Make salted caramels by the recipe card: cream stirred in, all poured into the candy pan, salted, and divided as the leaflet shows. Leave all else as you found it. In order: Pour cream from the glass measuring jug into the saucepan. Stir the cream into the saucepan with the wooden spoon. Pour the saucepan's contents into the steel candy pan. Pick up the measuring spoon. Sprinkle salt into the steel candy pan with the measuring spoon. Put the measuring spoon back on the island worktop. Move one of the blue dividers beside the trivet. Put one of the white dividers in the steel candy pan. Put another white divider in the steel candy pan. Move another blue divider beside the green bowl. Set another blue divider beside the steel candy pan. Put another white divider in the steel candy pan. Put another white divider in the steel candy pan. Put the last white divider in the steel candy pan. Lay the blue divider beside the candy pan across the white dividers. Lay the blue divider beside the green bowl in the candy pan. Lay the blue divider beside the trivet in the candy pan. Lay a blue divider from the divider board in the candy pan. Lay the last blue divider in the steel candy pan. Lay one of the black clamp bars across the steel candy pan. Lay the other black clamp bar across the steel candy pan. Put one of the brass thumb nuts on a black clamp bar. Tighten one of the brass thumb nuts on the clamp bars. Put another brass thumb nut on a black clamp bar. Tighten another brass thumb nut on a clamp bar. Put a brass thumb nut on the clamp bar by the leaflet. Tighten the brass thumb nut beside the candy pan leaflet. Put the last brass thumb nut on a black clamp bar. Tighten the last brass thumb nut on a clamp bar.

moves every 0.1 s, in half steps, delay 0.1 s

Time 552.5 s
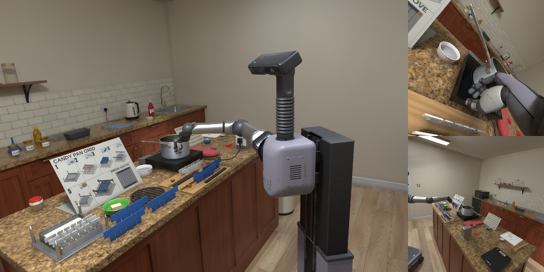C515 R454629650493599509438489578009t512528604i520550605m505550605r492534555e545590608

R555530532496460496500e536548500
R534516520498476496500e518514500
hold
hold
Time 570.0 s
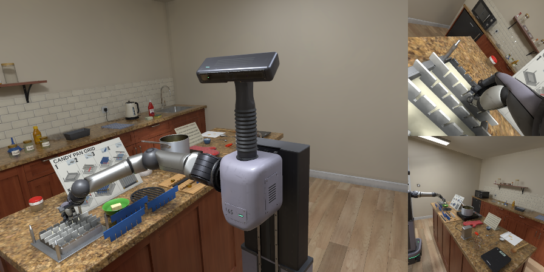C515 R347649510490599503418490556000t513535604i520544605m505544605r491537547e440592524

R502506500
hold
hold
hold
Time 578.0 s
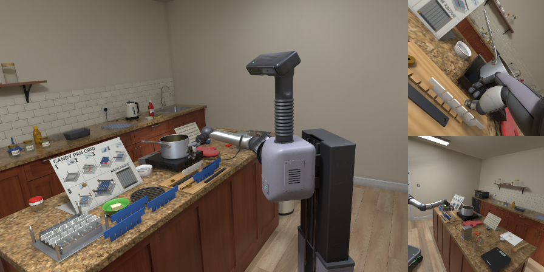C515 R471635647488599509421485560014t513526605i520552606m505553606r492534555e562609599

hold
hold
R498498498
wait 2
R496516504502498500500
R489534507
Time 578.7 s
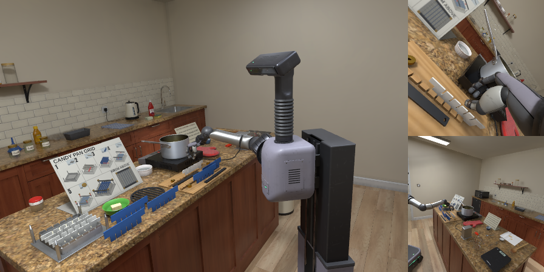C515 R471635647488599509421485560014t513526605i520552606m505553606r492534555e562609599

R489544507
R493540505500498500500
R498532502
R500526500
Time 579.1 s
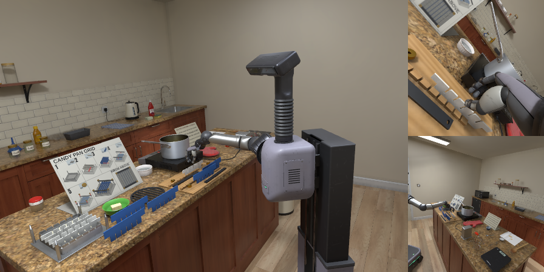C515 R469643649488599509420485559014t513526605i520552606m505553606r492534555e561609599

R500524498
R500524498
R500526498
R500524498
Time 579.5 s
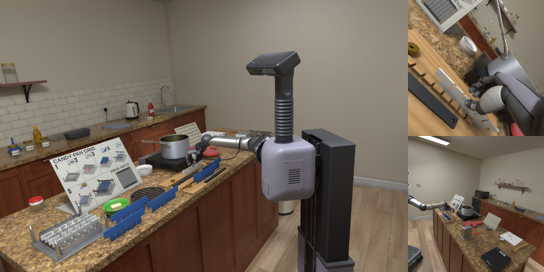C515 R469647649488599509420485558014t513526605i520552606m505553606r492534555e561609599

R500516496
hold
hold
hold
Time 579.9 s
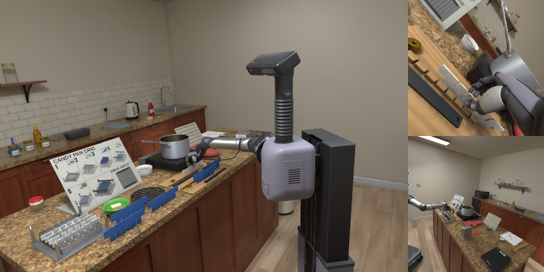C515 R469650649488599509420485558014t513526605i520552606m505553606r492534555e561609599

Rt500505500i500494500m500495500
Rt500506500
Ri500493500m500494500
Rt500505500i500493500m500494500
Rt500505500m500494500
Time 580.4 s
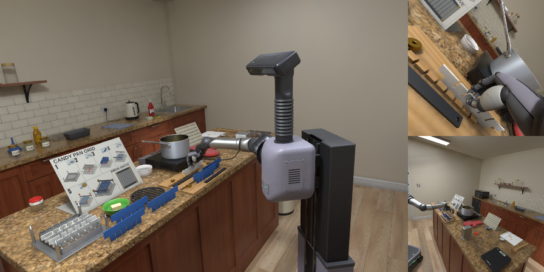C515 R469650649488599509420485558003t513532605i521546606m505547606r492534555e561609599

Rt500501499m500499499
Rt502514494i497493497m500495496r500500499
Rt503526486i496488494m499490493r500500498
R500496498t505533481i495485492m499487492r500500497
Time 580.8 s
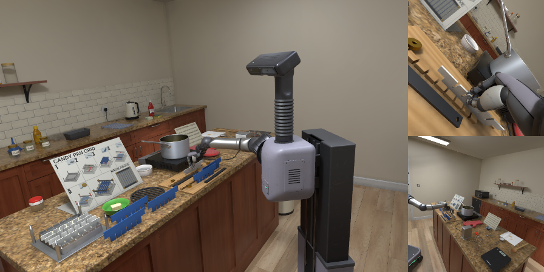C515 R469650649488599509420485559000t512532604i520542606m505544605r492534555e561609599

R500482498
R500466498r500500498
R500440498r500500498
R500420498r500500498e494494501
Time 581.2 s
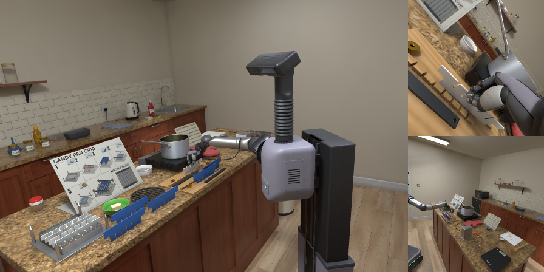C515 R469647649488599509420485559000t512534604i521542605m505544604r492534552e561609599

R500406496502504500500
R500404496502512500500t505530483r500500498
R498420496500530500500
R498440498500546500500
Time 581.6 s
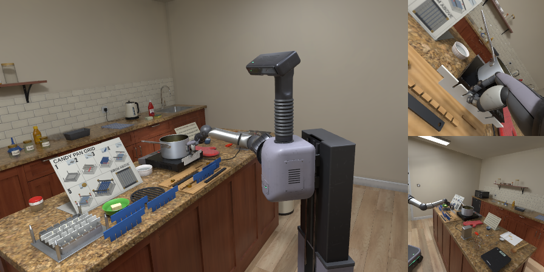C515 R469631649488599510423484562000t512534604i521542605m505544605r492534549e560607600

R498460498500556498500r500501499
R498470498500560498500
R498476496500560500500
R498478498502558500500r500501499
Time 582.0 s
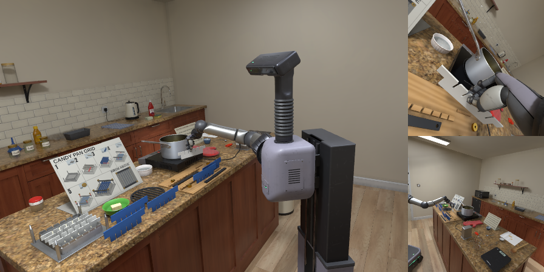C515 R469624649493599513448485584000t512534604i521542605m505544605r492535548e556602601

R500484498502540500500
hold
hold
hold
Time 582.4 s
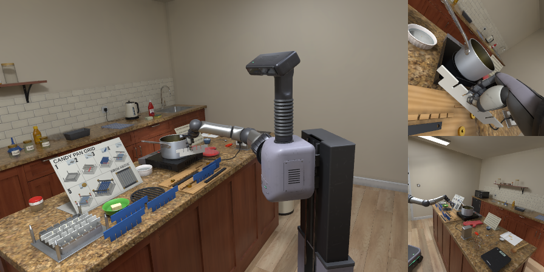C515 R469621649495599515468484594000t512534604i521542605m505544605r492535547e551597601

R500498496
hold
B504501506
R500498498 B511502517
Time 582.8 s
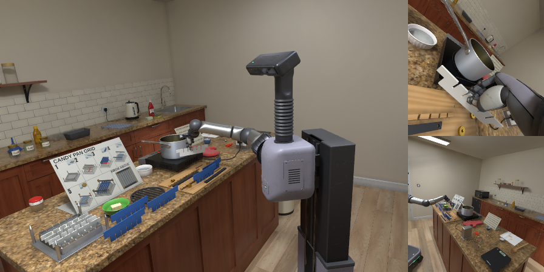C515 R469621649495599515468484594000t512534604i521542605m505544605r492535547e551597601

B518504530
B525506542
B532508552
B537510561
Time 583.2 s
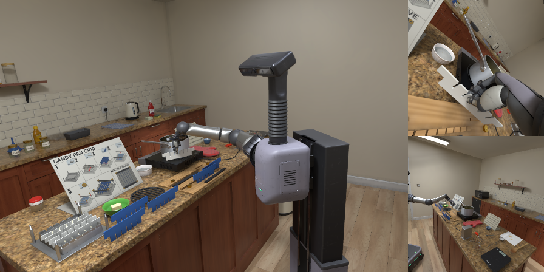C515 R445621634494599514459485590000t512534604i521542605m505544605r492535547e535597596

B541511568
B544512573
B546513576
B546513577
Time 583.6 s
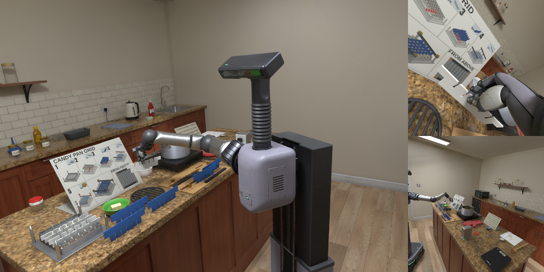C515 R401621596491599513441485579000t512534604i521542605m505544605r492535547e499597579

B545513575
B543512572
B540511567
B535510559
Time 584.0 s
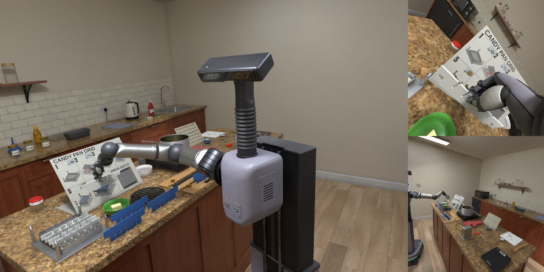C515 R364622546489599511425484564000t512534604i521542605m505544605r492535547e463597551

B530508550
B524506540
B517504528
Rt506530483i494484492r500501499 B509502515
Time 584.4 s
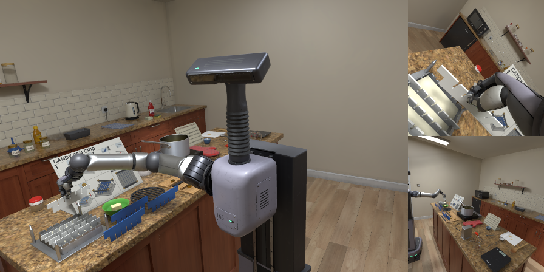C515 R347622511487599509416484553000t512534604i521542605m505544605r492535547e442597528

hold
hold
hold
hold
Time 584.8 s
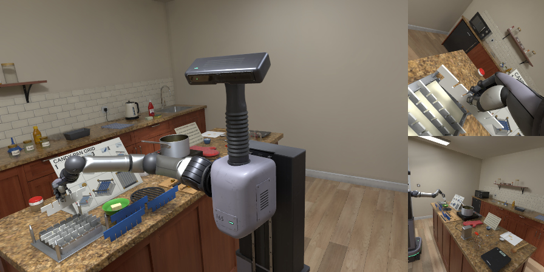C515 R346621508487599508416485552000t513534604i521543605m505544605r492536546e439597523

R501498494500500500500
hold
hold
hold
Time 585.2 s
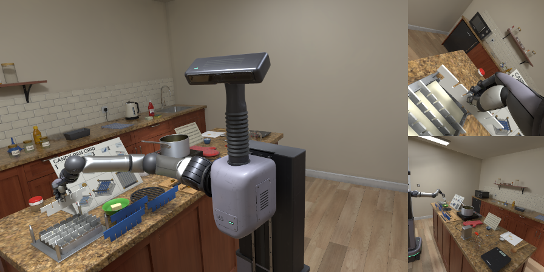C515 R346621507487599508416485552000t513534604i521543605m505544605r492536546e439597523

hold
R472508517501516494500
R446522534499530488500
R448544535499530490500
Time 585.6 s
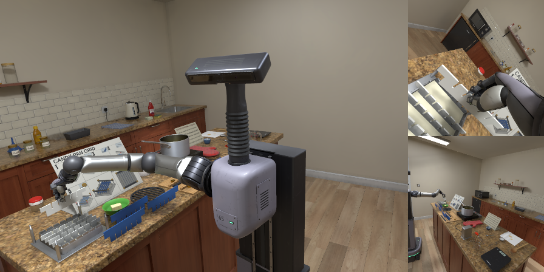C515 R343623509490599509418487556000t513534604i521543605m505544605r492536546e438595522

R470564521500520496500
R491568507
R502558502
R502540498
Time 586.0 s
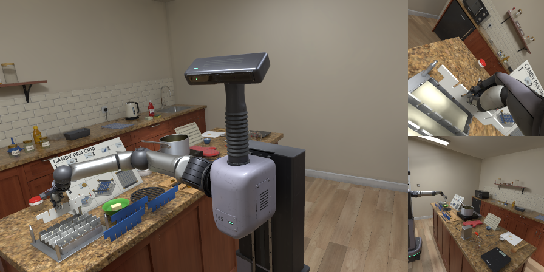C515 R338634513494599510425489565000t513534604i521543605m505544605r492536546e432588515

R502524498
hold
hold
hold
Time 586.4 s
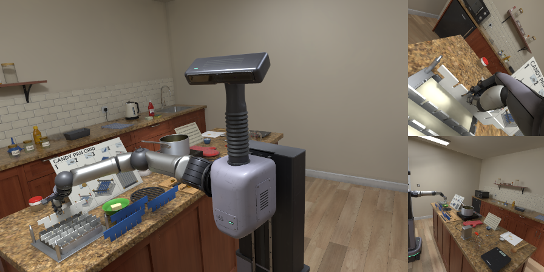C515 R338638513494599510425489565000t513534604i521543605m505544605r492536546e431588514

hold
hold
hold
hold
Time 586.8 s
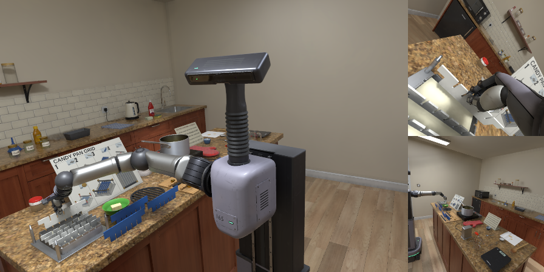C515 R338638513494599510425489565000t513534604i521543605m505544605r492536546e431588514

hold
hold
hold
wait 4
R502500496
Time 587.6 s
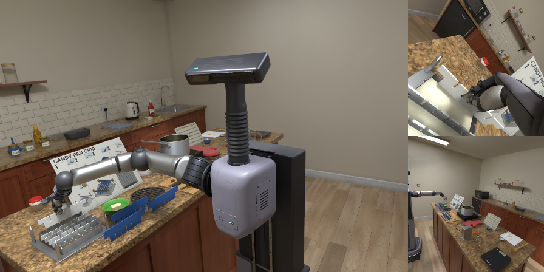C515 R338638513494599510425489565000t513534604i521543605m505544605r492536546e431588514

R501500492500498500500
R499500490
R499500488498498500500
R499502488498498500500
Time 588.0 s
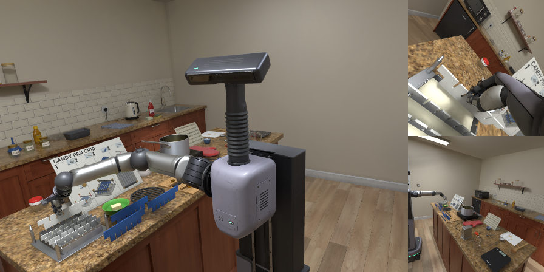C515 R337639512494599510424489564000t513534604i521543605m505544605r492536546e431588514

R499502488498498500500
R499500488498498500500
R499500488498498500500
R501502490
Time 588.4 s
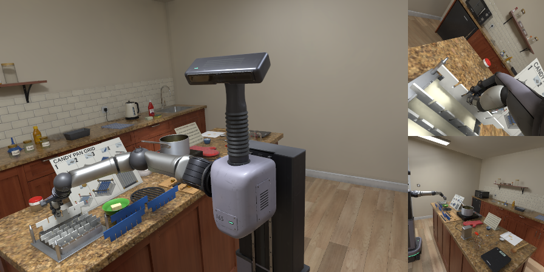C515 R337639510494599508424490564000t513534604i521543605m505544605r492536546e430587513

R503506494500498500500
R502508496
R502510498i494483491m499488493
R502510498
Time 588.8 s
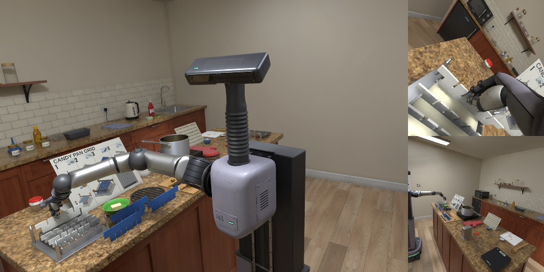C515 R337641509494600508423491563000t513534604i521543605m505544605r492536546e430587512

R502510498
R502510498
R502508500
R502510500
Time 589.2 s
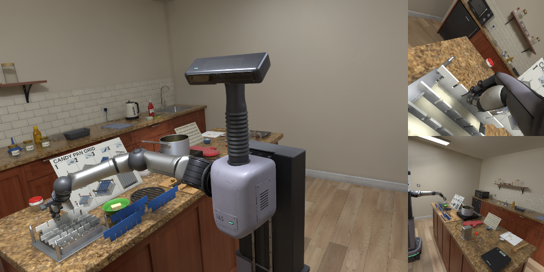C515 R337643509494600508423491563000t513534604i521542605m505544605r492536546e430587512

R502510498
R502510498
R502508498
R502508498
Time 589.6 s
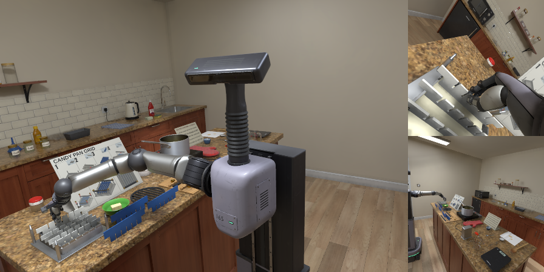C515 R336645509494600508423491563000t513534604i521542605m505544605r492536546e429588511

R504510498
hold
hold
hold
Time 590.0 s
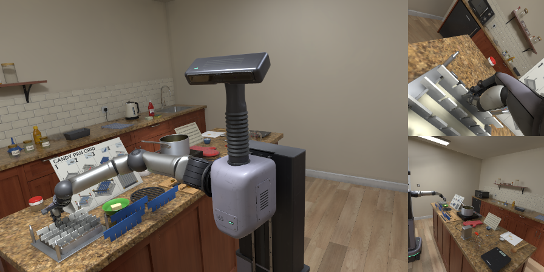C515 R337647509494600508423491563000t513534604i521542605m505544605r492536546e429588511

R502498498
hold
hold
hold
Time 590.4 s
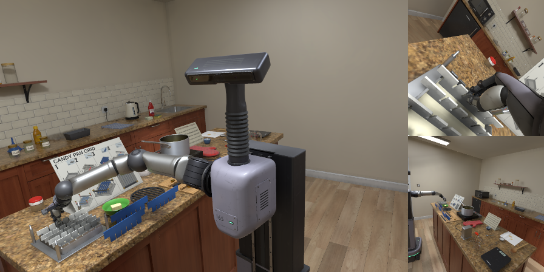C515 R337647509494600508423491563000t513534604i521542605m505544605r492536546e429588511

hold
hold
hold
hold
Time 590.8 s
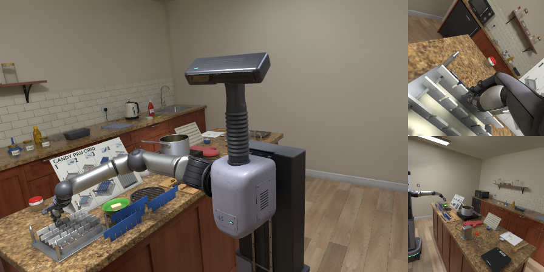C515 R337647509494600508423491563000t513534604i521542605m505544605r492536546e429588511

hold
R502498500500502500500
R502500498500504498500
R502504498
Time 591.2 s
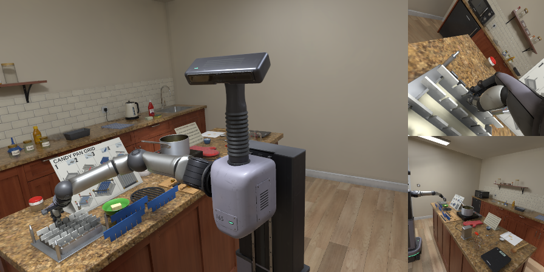C515 R337647509494600508423491563000t513534604i521542605m505544605r492536546e429588511

R502506498
R502508500
R502508498
R502510498
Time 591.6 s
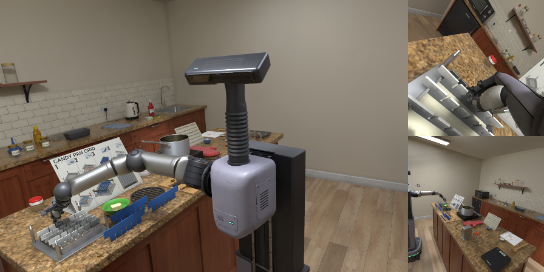C515 R337649509495600508424491564000t513534604i521542605m505544605r492536546e428588510

R502508498
R502506500
hold
hold
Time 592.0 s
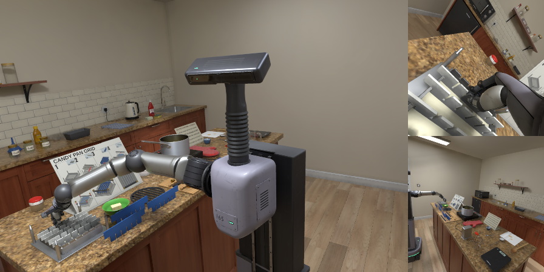C515 R337650508495600508424491564000t513534604i521542605m505544605r492536546e428588509

hold
hold
hold
hold
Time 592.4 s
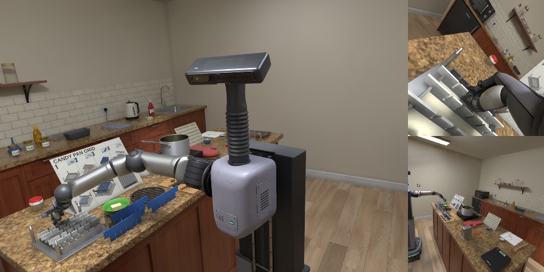C515 R337650508495600508424491564000t513534604i521542605m505544605r492536546e428588509

hold
hold
hold
hold
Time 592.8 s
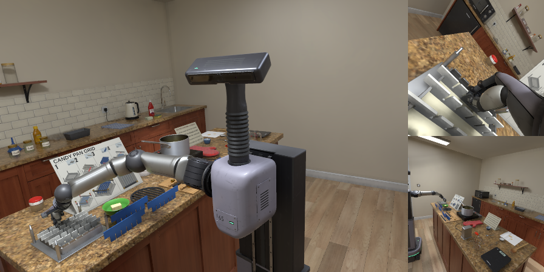C515 R337650508495600508424491564000t513534604i521542605m505544605r492536546e428588509

hold
hold
hold
hold
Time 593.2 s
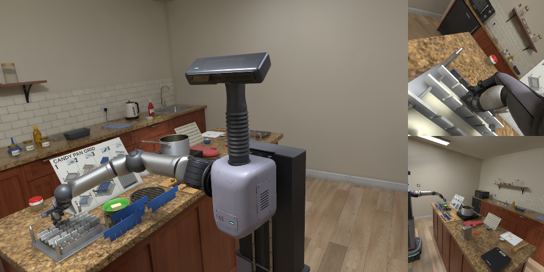C515 R337650508495600508424491564000t513534604i521542605m505544605r492536546e428588509

hold
Rt506531482m499489494
hold
hold
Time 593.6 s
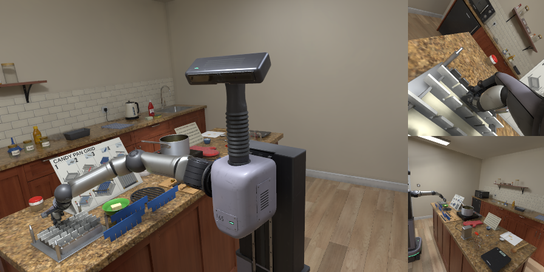C515 R337650508495600508424491564000t513534604i521542605m506544605r492536546e428588509

Rt503518492i497490496m498493497
Rt500502500i500499500m499499500
Rt500499500i500501500m499501500
Rt499498500i500502500m500503500
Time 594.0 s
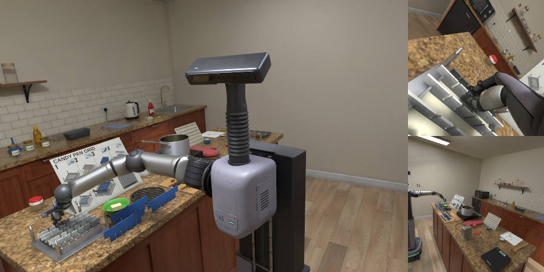C515 R337650509495600508424491564000t513533604i522543606m507545605r492536546e428588509

Rt500497499i500504499m500504499
Ri500504500
Ri499503500
Ri499503500r500499501
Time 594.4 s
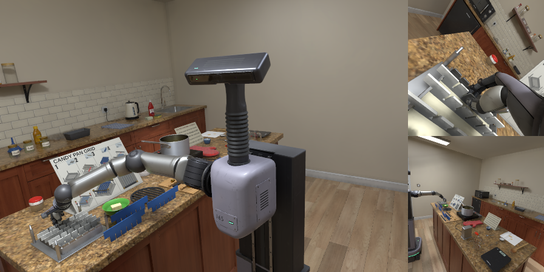C515 R336651509495600508424491564005t513530604i522546605m507548604r492536546e428588509

Rt500500501m499501501r500499504
R502498498i499502500r500499504
R502492498r500499505
R502480498r500499505
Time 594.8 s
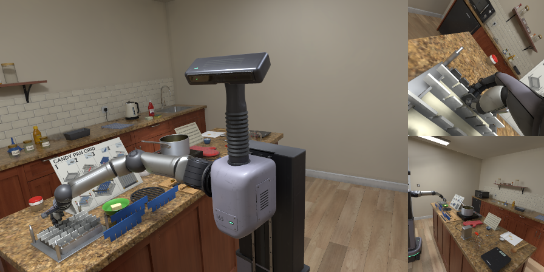C515 R336651509495600508424491564008t513529604i521549605m506550605r492535550e428588509

R502456498500498500500r500499504
R504426498500494500500
R504402498500484500500r500500501
R504390500500466500500r500500501
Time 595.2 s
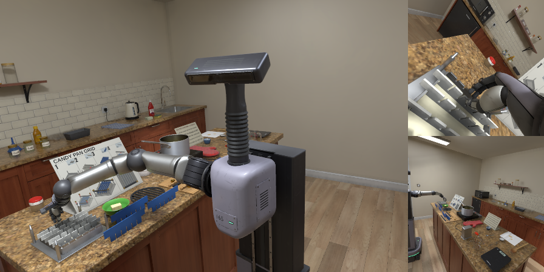C515 R336644508495600508423491563008t513529605i520550605m506550605r492534555e429587511

R502386500500452500500
R502386500500442500500
R502386500500438500500
R504386500502436500500
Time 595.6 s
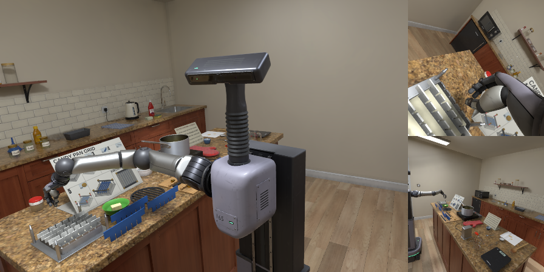C515 R336624509494600506409492541008t513529605i520550605m506550605r492534555e434588517

R504404500502446502500
R504440498
R502476498
R500494498500496500500
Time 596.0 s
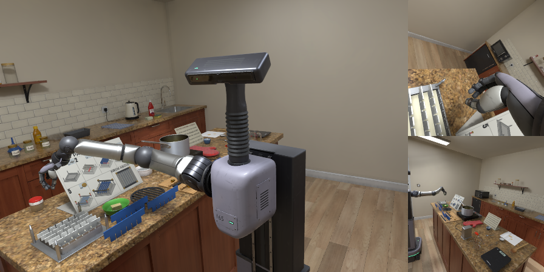C515 R337607509491600503401491510008t513529605i520550605m506550605r492534556e434587518

hold
hold
hold
hold
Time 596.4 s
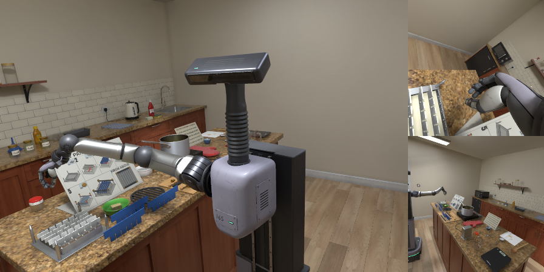C515 R336607509491600503401491508008t513529605i520550605m506550605r492534556e434587518

B498498496
B494494484
B488487467
B482481452
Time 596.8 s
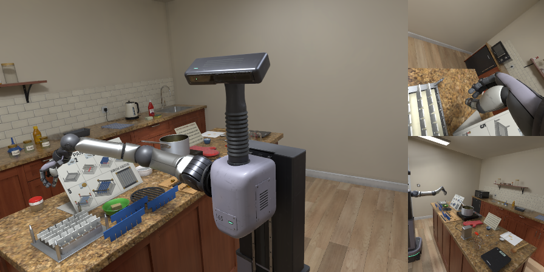C515 R337607513491600504401491510008t513529605i520550605m506550605r492534556e436587521

B477477441
B474476435
B474476434
B477478439
